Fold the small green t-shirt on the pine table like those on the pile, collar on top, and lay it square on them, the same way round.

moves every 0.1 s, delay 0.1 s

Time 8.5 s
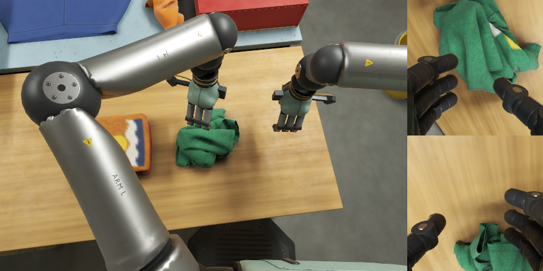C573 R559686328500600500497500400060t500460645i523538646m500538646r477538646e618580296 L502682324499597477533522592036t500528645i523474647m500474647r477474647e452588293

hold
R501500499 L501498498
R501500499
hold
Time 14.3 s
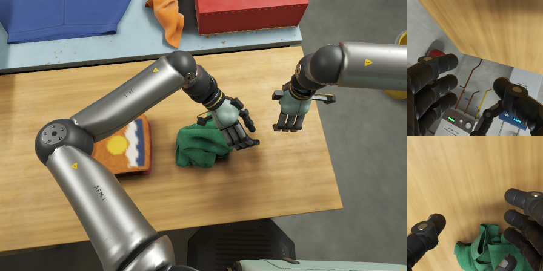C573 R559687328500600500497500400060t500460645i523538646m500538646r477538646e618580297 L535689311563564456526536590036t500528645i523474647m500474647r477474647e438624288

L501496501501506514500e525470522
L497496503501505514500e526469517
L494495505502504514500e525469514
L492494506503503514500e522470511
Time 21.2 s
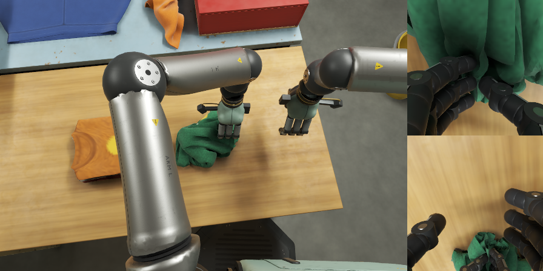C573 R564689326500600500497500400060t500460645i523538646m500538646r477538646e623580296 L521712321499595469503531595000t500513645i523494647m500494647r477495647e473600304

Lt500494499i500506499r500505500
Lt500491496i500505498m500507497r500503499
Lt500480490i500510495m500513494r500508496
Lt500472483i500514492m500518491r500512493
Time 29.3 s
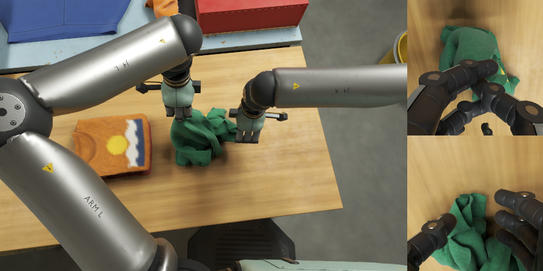C573 R530704322500600500497500400039t500471645i523528647m500528647r477528647e592594300 L486675324500599486503514599000t500505644i523512640m500490650r477511640e442577280

R485525498
R491525498
R496523499e492526502
R498521500e497527503
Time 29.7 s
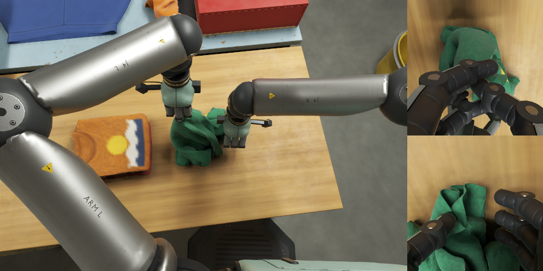C573 R525715321500600500497500400039t500471645i523528647m500528647r477528647e586604300 L486675324500599486503514599000t500505644i523512640m500490650r477511640e442577280

R500512500e500517502
R501503499e499506500
Re500501500
hold
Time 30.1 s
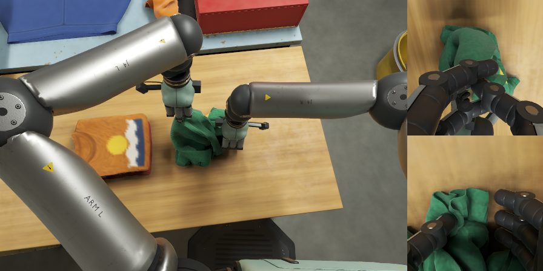C573 R525718322500600500497500400039t500471645i523528647m500528647r477528647e586608301 L486675324500599486503514599000t500505644i523512640m500490650r477511640e442577280

hold
hold
R501502499
R501504499
R501504499
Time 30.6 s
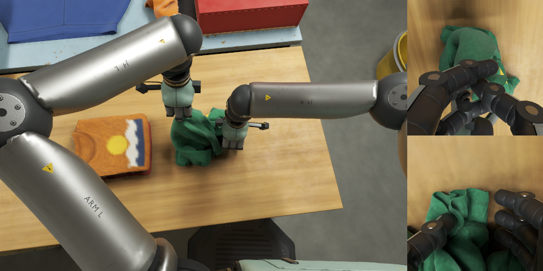C573 R525719322500600500497500400039t500471645i523528647m500528647r477528647e586609301 L486675324500599486503514599000t500505644i523512640m500490650r477511640e442577280

R501504499
hold
Rt500499501
hold
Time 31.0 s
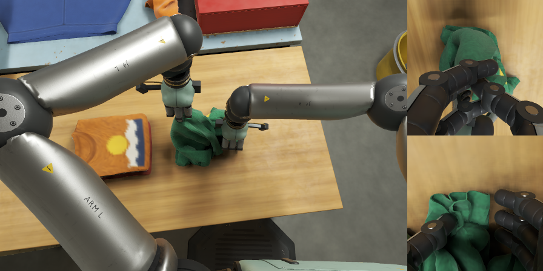C573 R525720322500600500497500400039t500471645i523528647m500528647r477528647e585609301 L486675323500599486503514599000t500505644i523512640m500490650r477511640e442577280

hold
Rt500500501i500499500m500499500r500499500
Rt500504500i500495500m500495500r500495500
Rt500505500
Rt500505500i500495500m500495500r500495500
Rt500505500i500495500m500495500r500495500
Rt500505500i500495500m500495500r500495500
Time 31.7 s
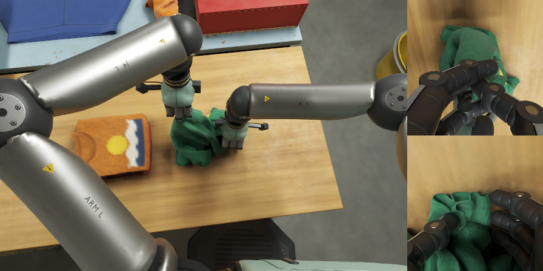C573 R525720322500600501497501400030t500475645i523523647m500523647r477523647e585609301 L486675324500599486503514599000t500505644i523512640m500490650r477511640e442577280

Rt500505500i500495500m500495500r500495500
Rt500505500i500495500m500495500r500495500
Rt500505500i500495500m500495500r500495500
Ri500495500m500495500r500495500
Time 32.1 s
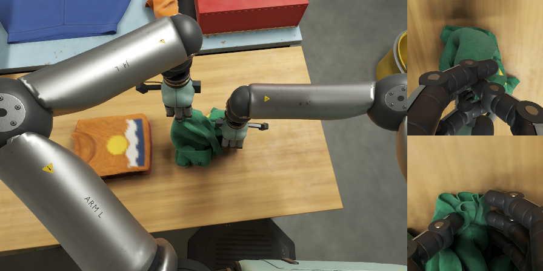C573 R525720322500600501497501400020t500479645i523517647m500517647r477517647e585609301 L486675323500599486503514599000t500505644i523512640m500490650r477511640e442577280

Rt500504500i500495500m500495500r500495500
Rt500505500i500495500m500495500r500495500
Ri500495500m500495500r500494500
Rt500505500i500495500m500495500r500494500
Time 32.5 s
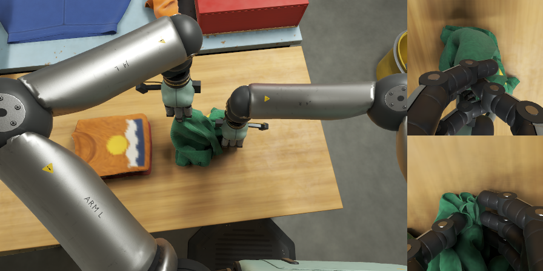C573 R525720322500600500497500400011t500483645i523511647m500511647r477512647e585609301 L486675323500599486503514599000t500505644i523512640m500490650r477511640e442577280

Rt500505500i500495500m500495500r500494500
Rt500505500i500495500m500494500r500494499
Rt500502500i500494500m500494499r500493499
Rt500499500i500494500m500493499r500493499
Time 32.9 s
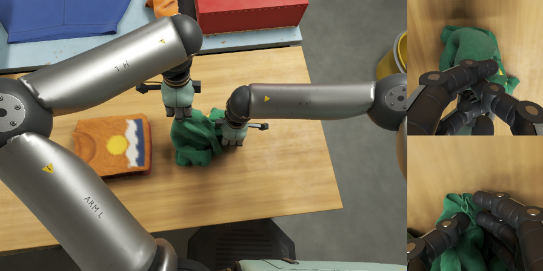C573 R525720322500600500497500400003t500486645i523506647m500507648r477506647e585609301 L486675323500599486503514599000t500505644i523512640m500490650r477511640e442577280

Rt500505498i500498499m500496498r500497499
Rt500516493i500494496m500491496r500493496
Rt500525488i500490494m500487493r500489494
Rt500527485i500489494m500484492r500488493
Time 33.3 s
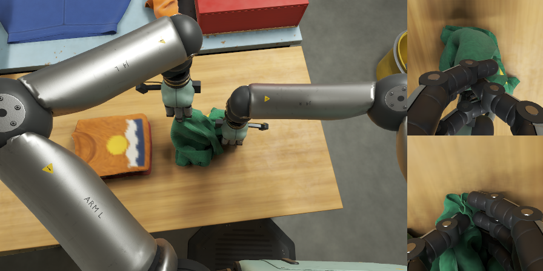C573 R525720322500600500497500400000t500488644i523500645m500506647r477501645e585609301 L486675323500599486503514599000t500505644i523512640m500490650r477511640e442577280

Rr500491495
Rt500522487
Rt500519489m500479491r500497499
hold
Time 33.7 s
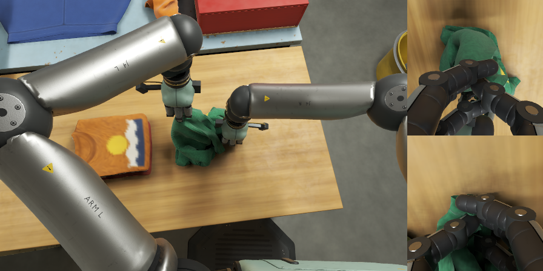C573 R525720322500600500497500400000t500497641i523491640m500510649r477492641e585609301 L486675323500599486503514599000t500505644i523512640m500490650r477511640e442577280

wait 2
Rm500477490
R502499498 L501498498501500500500
R504491498500500501500 L500497497501499498500
R505481499500499503500 L500494495502499495500e489500491
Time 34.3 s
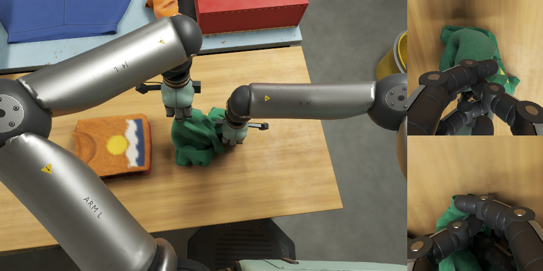C573 R525719322499600500497500400000t500499640i523490640m500511649r477492641e587608301 L486675323501599486502514599000t500505644i523512640m500490650r477511640e440577279

R506475501500499503500i500499500r500498499 L500493494502499494500
R508473500500500504500 L499492493502498494500
R509472500500499504500m500476489 L499491493502498494500
R509470500500499504500 L499490494502498494500
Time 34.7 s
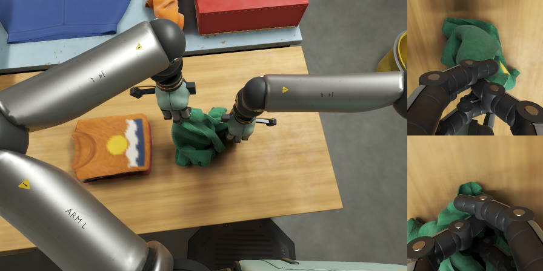C573 R528707322494600500499500400000t500500639i523490640m500512650r477491641e596601302 L486672321511599490501510599000t500505644i523512640m500490650r477511640e433578272

R511469500500499505500 L499489494502498494500
R513469499499499506500t500513492 L500489494502498494500
R515468499499499507500m500475489 L500487494502498494500
R517468500500498508500r500499500 L500487494502499494500
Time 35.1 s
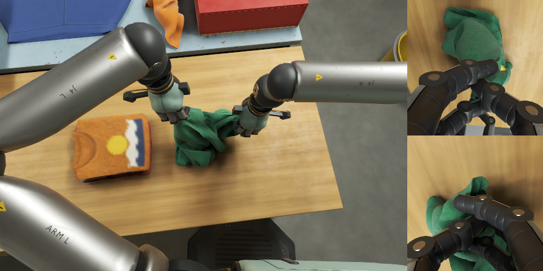C573 R533694322485599500500500400000t500501639i523490640m500512650r477490640e610593302 L485667319520598493499507600000t500505644i523512640m500490650r477511640e426580265

R518467500500498508500t500513492i500499500 L500485495503499494500
R520466499499499508500 L500484495503498493500
R520466498499499508500m500474488r500498499e539487489 L500484495502498493500
R520465499499498508500t500512493i500499500e538488487 L499483495502498493500t500478486
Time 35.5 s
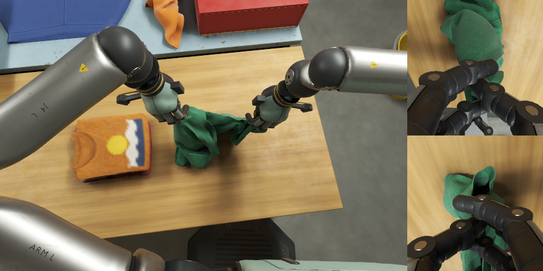C573 R541679322473596499502500400000t500503639i523489640m500512650r477489640e628587298 L485661317530595498497504600000t500505644i523512640m500490650r477511640e420584258

R520465499499498508500e537490486 L500481495502498494500
R519465499499498509500m500473488 L500481494503499494500
R517465499500498509500i500499500r500499500 L500480494503499493500
R515466499500498508500t500513492 L499480494502498493500
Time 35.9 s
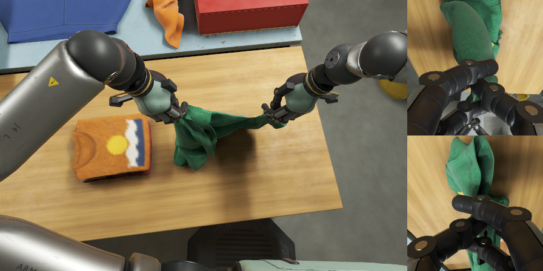C573 R548664322461592498506500400000t500502639i523488640m500513651r477488640e644584291 L485652315540592502495500600000t500504644i523512640m500490650r477511640e415588250

R513464499499499508500 L499478495501498492500
R511465498499499509500t500514492m500472487r500499500 L499478494500499491500e494506488
R510465497499498509500t500514491 L498477495501499491500e494505486
R511466497499498509500 L498476494501499492500e495507489
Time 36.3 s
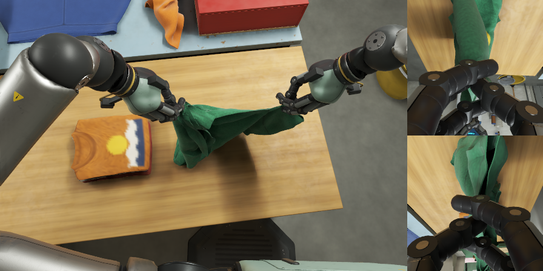C573 R553648322449586496508500400000t500503640i523488640m500514651r477487640e655582284 L484643314551586505492499600000t500504643i523512640m500490650r477511640e412592243

R510467496499499508500t500514491 L498475494500499492500e496506492
R508468495499499508500t500515491 L498475495500499492500
R507469495499499508500t500517490 L498476495501499492500
R507471496499499508500 L498477494501499493500
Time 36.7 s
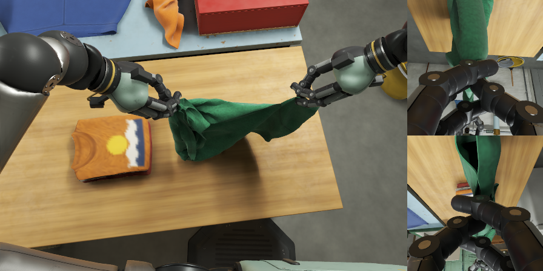C573 R556634320439579494509500400000t500503641i523488640m500514652r477487640e663583278 L483632312561579506490499600000t500504643i523512640m500490650r477511640e409595239

R506472496499499507500e511498489 L497477495500499493500
R505474496500499506500 L498478495500499494500
R504476496500499506500 L498479495500500494500
R504480496499499505500 L499482496500500495500
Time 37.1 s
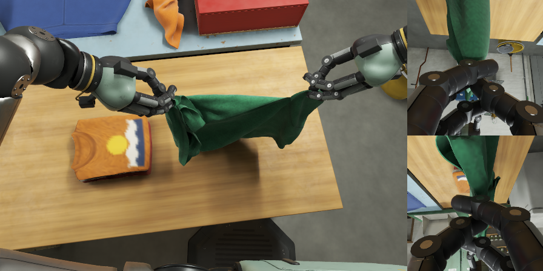C573 R558623319432573493511500401000t500504641i523488640m500515652r477487640e667582274 L481623310569572507489500599000t500504643i523512640m500489650r477511640e409597237

R503489497 L500490498
R501496498500500501500
hold
R501500499
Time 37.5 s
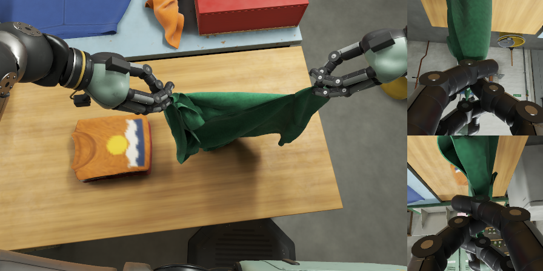C573 R558620318430571492511500401000t500503641i523488640m500515652r477487640e668582273 L481620310570571507489501599000t500504643i523512640m500489650r477511640e408597237

hold
hold
L501499498
R502500498
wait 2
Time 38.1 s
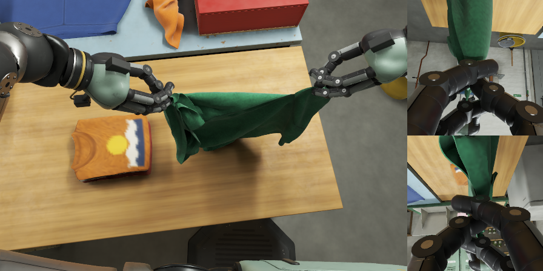C573 R558620318430571492511500401000t500503641i523488640m500515652r477487640e668583273 L481620309570571507489501599000t500504643i523512640m500489650r477511640e408597237

R501499499
hold
hold
hold
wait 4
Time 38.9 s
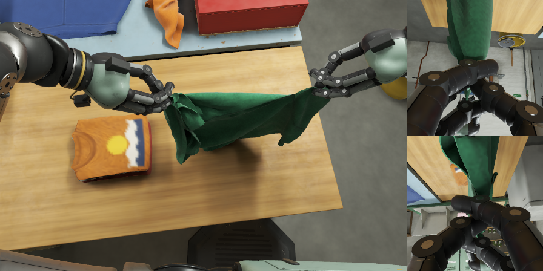C573 R558620318430571492511500401000t500504641i523488640m500516652r477487640e668583273 L481620309570571507489501599000t500504643i523512640m500489650r477511640e408597237

hold
hold
hold
hold
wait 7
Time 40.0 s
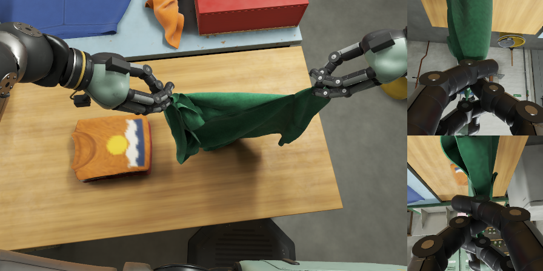C573 R558620318430571492511500401000t500504641i523488640m500516652r477487640e668583273 L481620309570571507489501599000t500504643i523512640m500489650r477511640e408597237

hold
hold
hold
hold
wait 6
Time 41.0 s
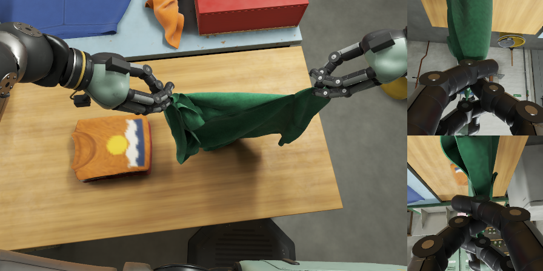C573 R558620318430571492511500401000t500504641i523488640m500516652r477487640e668583273 L481620309570571507489501599000t500504643i523512640m500489650r477511640e408597237

hold
hold
hold
hold
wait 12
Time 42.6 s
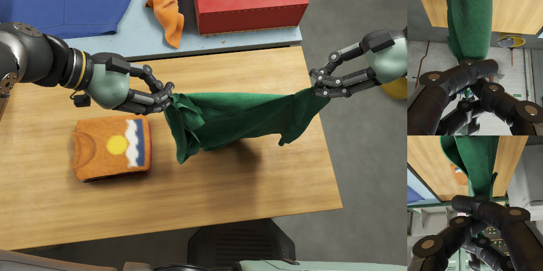C573 R558620318430571492511500401000t500505641i523488640m500516652r477487640e668583273 L481620309570571507489501599000t500504643i523512640m500489650r477511640e408597237

hold
hold
hold
hold
R501494491500500501500 L502499490501500499500
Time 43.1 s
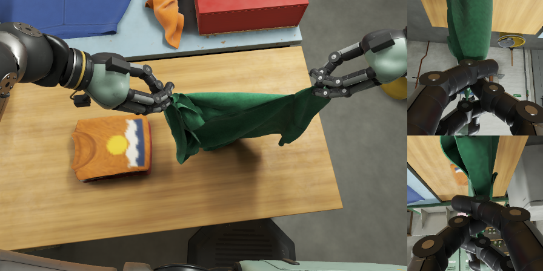C573 R558620318430571492511500401000t500503641i523488640m500516652r477487640e668583273 L481620309570571507489501599000t500504643i523512640m500489650r477511640e408597237

R501488482 L503499482501500498500
R501485476500500502500 L503498476501500497500
R501484473 L504499473500500497500
R502484472500500502500 L504499472500500497500
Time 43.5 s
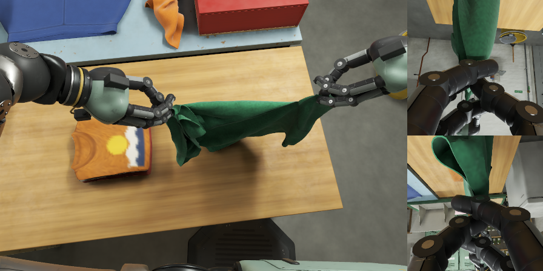C573 R558615310429570492511500401000t500504641i523487640m500516652r477487640e671583270 L482620302573568508489500599000t500504643i523512640m500489650r477511640e407604233

R502484470500499502500 L504499471500500497500
R502484469499499502500 L505499469500501497500
R502485468499499502500e510500487 L505500468500502497500e499519483
R501487467498499502500e509500487 L504500468499504497500e499512482
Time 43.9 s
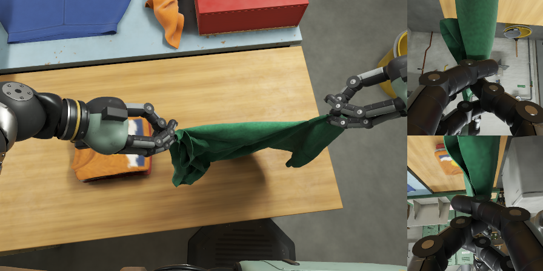C573 R558608296427567491511500401000t500504641i523487640m500516652r477487640e677584263 L484620288576564508490500599000t500504643i523512640m500489650r477511640e405617224

R501487467496499502500 L504502468498506498500e499508485
R502489470496498501500 L504502470499507499500e499505487
R502490472496498501500 L504503472499508499500e502505488
R502492474496498501500 L504504475499507498500e501505486
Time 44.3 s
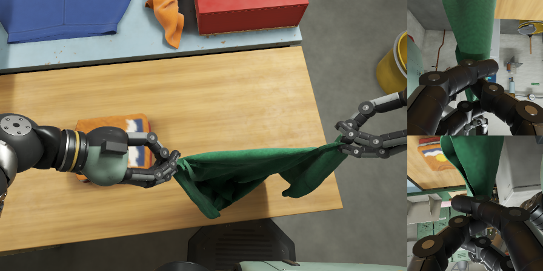C573 R558603282426565487513495401000t500504641i523487640m500516652r477487640e680584259 L485622274578563500499502600000t500504643i523512640m500489650r477511640e405621217

R502494478497498501500 L504503478499505498500e501505486
R501496486 L502502486499503500500r500501500
hold
L501499500
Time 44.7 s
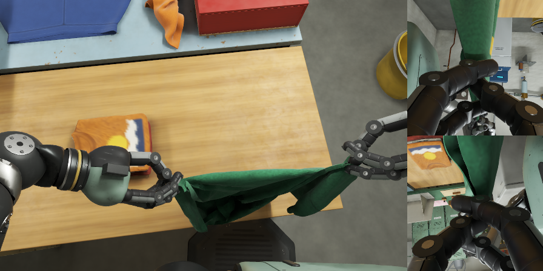C573 R559601276425564484515493401000t500505641i523487640m500516652r477487640e681585258 L486623268578562496504503600000t500504643i523512640m500489650r477511640e406622214

hold
hold
hold
R501498498500500500500
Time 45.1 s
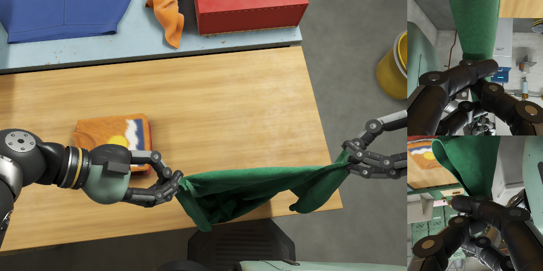C573 R559601277425564484515492401000t500504641i523487640m500516652r477487640e681585258 L486623269578562495504503600000t500504643i523512640m500489650r477512640e405622214

R501498498
hold
hold
hold
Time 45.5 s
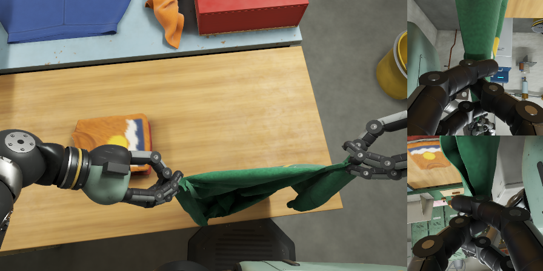C573 R559601276425564483515492401000t500504641i523487640m500516652r477487640e681585258 L486623269578562495504503600000t500504643i523512640m500489650r477512640e405622214

hold
hold
hold
hold
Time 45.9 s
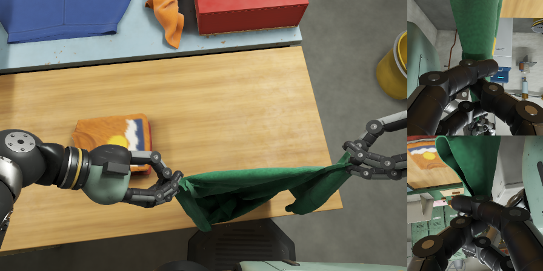C573 R559601276425564483515492401000t500504641i523487640m500516652r477487640e681585258 L486623268578562495504503600000t500504643i523512640m500489650r477512640e405622214

hold
R500508502500500499500 L500508502502502501500
R499517506500500498500 L499517505504503502500e500497496
R498521508501500497500 L499521507504503502500e500495493
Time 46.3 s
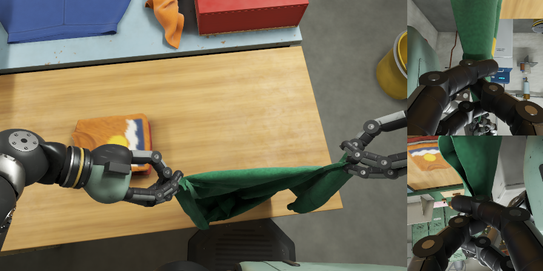C573 R558605278426565483515492401000t500504641i523487640m500516652r477487640e681586259 L486626270578563495506500600000t500504643i523512640m500489650r477512640e406621213

R498522509501500497500 L499522507505503503500e499494494
R498522510501500497500 L498522508505504503500e500493498
R498522511501500497500 L498521509505504503500e500492500
R498522513502501497500 L498522511505503504500e499493503
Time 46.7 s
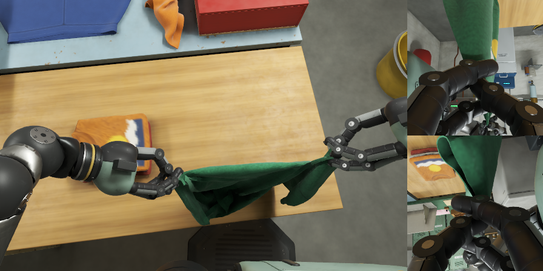C573 R557615283430569484515492401000t500505641i523487640m500516652r477487640e678586263 L485637274575566495513494599000t500504643i523512640m500489650r477512640e406618212

R498523516502501497500 L499522512506503505500e499493505
R498523518503501496500 L499522513506503505500e499493507
R497523519503501496500 L498522515505503505500e499494512
R497522520503501497500 L498521516505503505500e499496515
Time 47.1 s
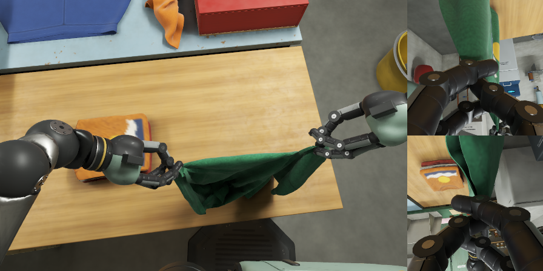C573 R556626291433573487513495401000t500504641i523487640m500516652r477487640e674586268 L484647280570571496518487597000t500504643i523512640m500489650r477512640e405616215

R497523522503501497500 L498522517506503505500
R497523524503501496500 L498522518506503506500
R497523525504501496500 L498521518506503506500
R497524526504501496500 L498521519506503505500
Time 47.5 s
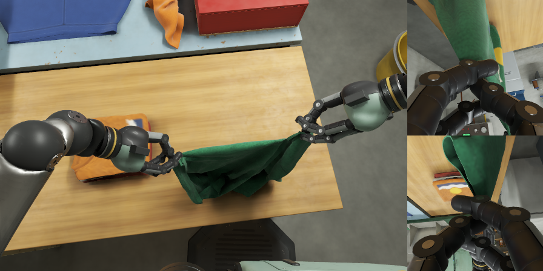C573 R554636303437577491512499401000t500504641i523487640m500516652r477487640e669586275 L482657289564577499525480595000t500504643i523512640m500489650r477512640e405614222

R497525526503501496500 L498521520506503506500
R496524526503501496500 L498521520506503506500
R496525526504502496500 L498521520506503506500
R497525526504502496500e483500513 L498521520505503505500
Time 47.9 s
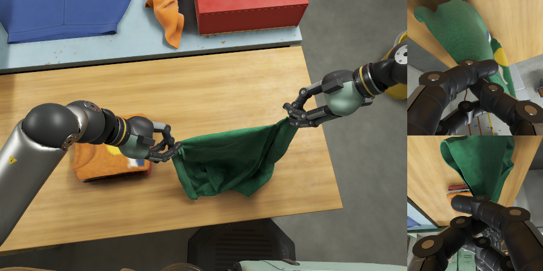C573 R552648315442582496511502401000t500504641i523487640m500516652r477487640e662588282 L481667299558581502532475591000t500503643i523512640m500489650r477512640e406614230

R497525525504501496500 L498520519505503505500t500479486
R496526525504501496500 L497520519505503505500
R496527526503501496500 L497520520505503505500
R497526526503501497500 L498520520504503504500
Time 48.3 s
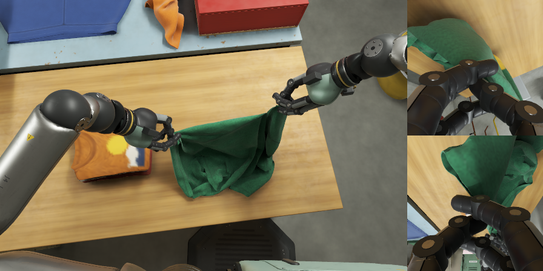C573 R550660327448585500510506401000t500504641i523487640m500516652r477487640e653589288 L479677308552585505538471588000t500503643i523512640m500489650r477512640e407615238

R497526526504502497500 L498519520504503504500
R496526526504502496500 L498519520505503505500
R496526526504501496500 L498518520505502505500
R496525527504501496500 L497518520505502505500
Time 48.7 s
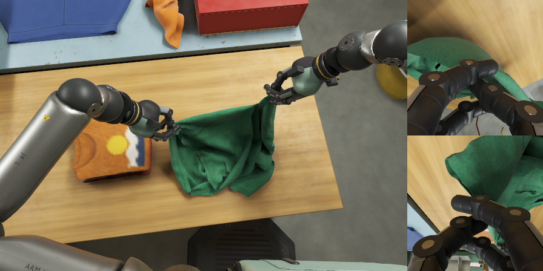C573 R548672340452588505509511401000t500505641i523487640m500516652r477487640e645593294 L478685318548588508544468584000t500503643i523512640m500489650r477512640e409616246

R497526526504501496500 L497517521505503505500
R497524526504501497500e476508511 L497516521504503504500e506500519
R497524526503501497500 L498516520504503504500
R496522526503501496500 L498515521504503505500
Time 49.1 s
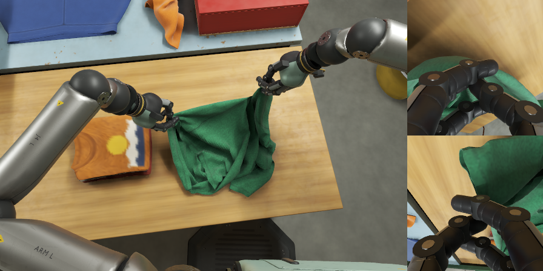C573 R547683352458590509508514401000t500504641i523487640m500516652r477487640e634597299 L476693328543590512550466580000t500503643i523512640m500489650r477512640e412617254

R496522524504501496500 L497515520504503505500
R496521524504501497500 L497514521504503504500
R497521524503501497500 L498513521504503504500
R497520524503502496500 L498512520504503505500
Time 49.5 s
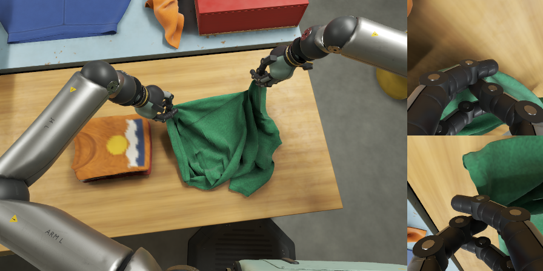C573 R545693364463592514508518402000t500504641i523487640m500516652r477487640e623602303 L475700337538592514556465575000t500503643i523512640m500489650r477512640e415619262

R497519524503501496500 L498512521504503505500
R497518523503501497500 L498511521504503504500
R497518523503501497500 L498511520503503504500t500480487m500526488
R497517522503501497500 L498510519503502504500
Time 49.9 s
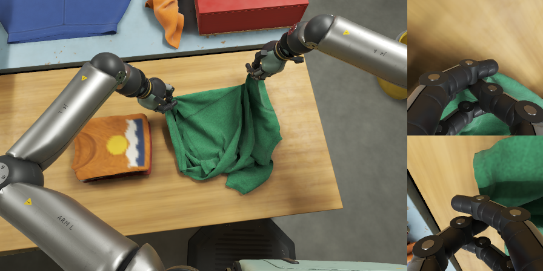C573 R543702375468593517508521403000t500504641i523487640m500516652r477487640e610609304 L474706347533593517562465571000t500502643i523512640m500489650r477512640e420620269

R497516521503501497500 L498509518503502504500
R498514519503501497500 L498508517503502503500
R498514518503501497500 L498508517503502503500
R499513517502501497500 L498507516503502503500
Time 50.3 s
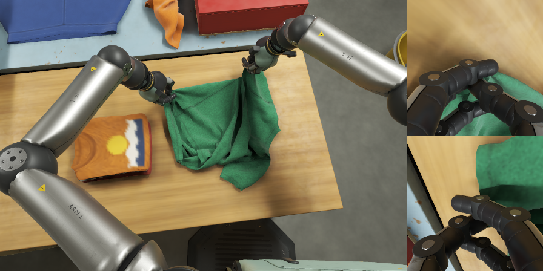C573 R542709384472594521508524403000t500504641i523487640m500516652r477487640e596617303 L472711355529594520566466567000t500502643i523512640m500489650r477512640e424622275

R499511514502501498500 L499505514502502503500
R498504507502500499500 L500503508
L501500501501500501500
R502498498 L501498498
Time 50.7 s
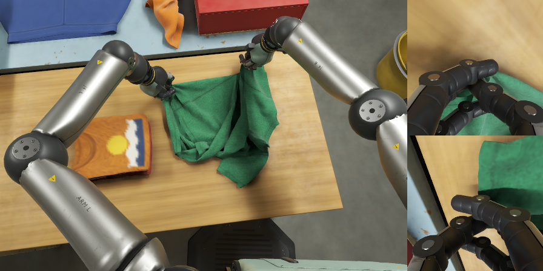C573 R541712389474594522508525404000t500505641i523487640m500516652r477487640e585625301 L472713360527594521568466565000t500502643i523512640m500489650r477512640e427623278

hold
hold
hold
R502499497
